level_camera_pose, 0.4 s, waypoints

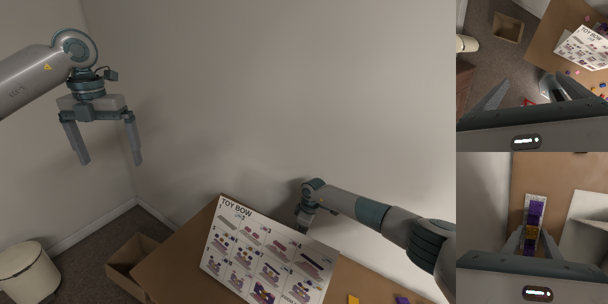R 301 739 563, 0 100 0, -57 0 -82, 48. L -303 289 456, 0 100 0, 100 0 -2, 128. Base. Camera 1567, 0 50 86, 100 0 0
R575685391500600500443500418048 L424572364500600500600500498128 B500500500

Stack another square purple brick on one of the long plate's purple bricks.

R576679390
